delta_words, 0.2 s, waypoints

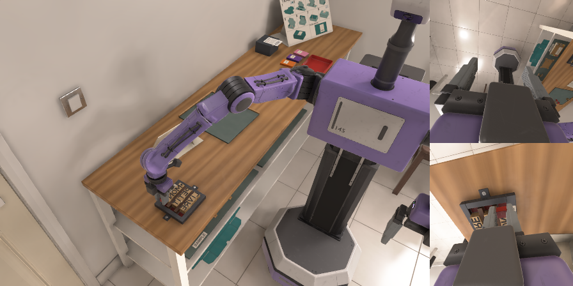R -195 968 680, 0 100 0, -82 0 58, 22. L 380 563 279, 0 100 0, -82 0 57, 94. Base. Camera 1033, 0 71 71, 100 0 0

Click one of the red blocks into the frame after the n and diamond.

R down 1 away 1 tipaway 0 close 6 L right 0 B500500500
